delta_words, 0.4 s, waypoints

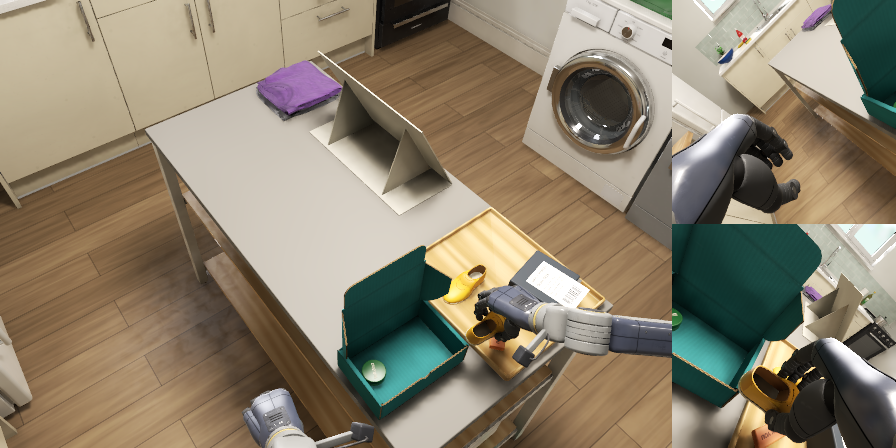R 303 979 574, -12 98 17, -56 -21 80, 36, tips 15 19 124, 21 70 125, 4 72 125, -13 70 122, -27 67 109. L -91 919 350, -7 98 16, 41 17 -90, 24, tips 15 -27 124, 21 -67 126, 4 -66 125, -12 -67 122, -27 -69 109. Base. Camera 1111, 0 76 65, 100 0 0

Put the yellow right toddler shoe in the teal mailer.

R left 156 down 37 near 19 tipaway 1 tipleft 1 close 15t501518496i500492498m500493498r500499500l500500500 L left 1 down 1t500499500i499500499m500500500l500500500 B500500500
